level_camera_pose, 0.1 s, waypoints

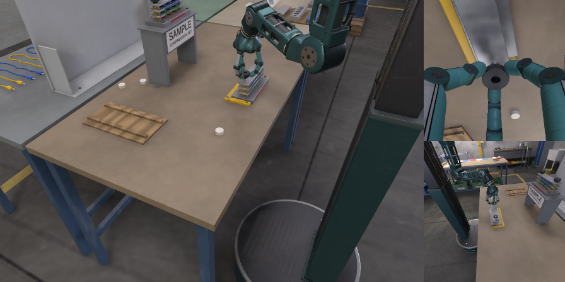R 117 527 1010, 1 100 0, 31 0 -95, 28, tips 0 -20 152, 20 11 152, -21 12 152. Base. Camera 1442, -1 65 76, 100 2 0
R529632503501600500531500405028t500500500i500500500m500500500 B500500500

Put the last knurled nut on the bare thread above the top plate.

R529633503500600500531500405013t501508497i486491493m515493493
